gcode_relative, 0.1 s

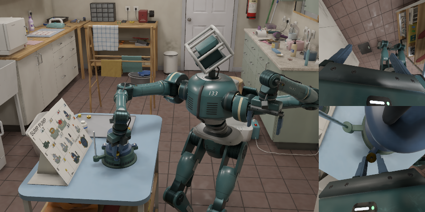R 561 -207 95, -3 -21 -98, -99 14 0, 26. L 331 402 319, 0 0 -100, 0 -100 0, 110. Base. Camera 1560 784 924, -74 -55 -39, -59 80 0

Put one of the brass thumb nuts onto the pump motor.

T1 G91 G1 X-0.6 Y-0.5 Z-1.6 A0.0 B0.0 C0.0 S17.7
